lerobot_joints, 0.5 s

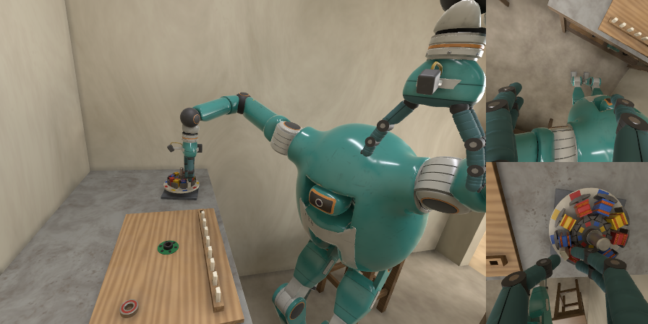R joints 117 124 -96 120 102 -81 131, 352 -480 890, 0 -1 -100, -37 -93 1, 18, tips 0 -18 145, 12 14 146, -12 20 146. L joints 156 86 -71 114 -39 115 -13, 301 219 1181, 0 0 -100, 0 -100 0, 126, tips 0 75 145, 12 -74 147, -12 -74 147. Torso joints 381. Base. Camera 736 333 1286, -59 -73 -34, -80 60 8
{"right_j1.pos": 116.7, "right_j2.pos": 124.3, "right_j3.pos": -95.7, "right_j4.pos": 120.0, "right_j5.pos": 101.7, "right_j6.pos": -80.9, "right_j7.pos": 131.0, "right_grip.pos": 14, "right_thumb_x.pos": 0.0, "right_thumb_y.pos": -18.2, "right_thumb_z.pos": 144.9, "right_index_x.pos": 11.5, "right_index_y.pos": 13.6, "right_index_z.pos": 146.2, "right_middle_x.pos": -11.5, "right_middle_y.pos": 20.1, "right_middle_z.pos": 146.1, "left_j1.pos": 156.2, "left_j2.pos": 85.6, "left_j3.pos": -71.2, "left_j4.pos": 114.4, "left_j5.pos": -38.7, "left_j6.pos": 115.1, "left_j7.pos": -13.1, "left_grip.pos": 100, "left_thumb_x.pos": 0.0, "left_thumb_y.pos": 75.1, "left_thumb_z.pos": 145.4, "left_index_x.pos": 11.5, "left_index_y.pos": -74.1, "left_index_z.pos": 146.5, "left_middle_x.pos": -11.5, "left_middle_y.pos": -74.1, "left_middle_z.pos": 146.5, "t1.pos": 381.4, "forward.pos": 0.0, "left.pos": 0.0, "turn_left.pos": 0.0}

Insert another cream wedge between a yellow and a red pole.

{"right_j1.pos": 117.9, "right_j2.pos": 123.8, "right_j3.pos": -92.3, "right_j4.pos": 120.3, "right_j5.pos": 103.5, "right_j6.pos": -84.8, "right_j7.pos": 129.7, "right_grip.pos": 17, "right_thumb_x.pos": 0.0, "right_thumb_y.pos": -20.1, "right_thumb_z.pos": 145.9, "right_index_x.pos": 11.5, "right_index_y.pos": 18.1, "right_index_z.pos": 146.0, "right_middle_x.pos": -11.5, "right_middle_y.pos": 19.1, "right_middle_z.pos": 146.1, "left_j1.pos": 156.2, "left_j2.pos": 85.6, "left_j3.pos": -71.2, "left_j4.pos": 114.4, "left_j5.pos": -38.7, "left_j6.pos": 115.1, "left_j7.pos": -13.1, "left_grip.pos": 100, "left_thumb_x.pos": 0.0, "left_thumb_y.pos": 75.1, "left_thumb_z.pos": 145.4, "left_index_x.pos": 11.5, "left_index_y.pos": -74.1, "left_index_z.pos": 146.5, "left_middle_x.pos": -11.5, "left_middle_y.pos": -74.1, "left_middle_z.pos": 146.5, "t1.pos": 381.4, "forward.pos": 0.0, "left.pos": -0.1, "turn_left.pos": 0.0}
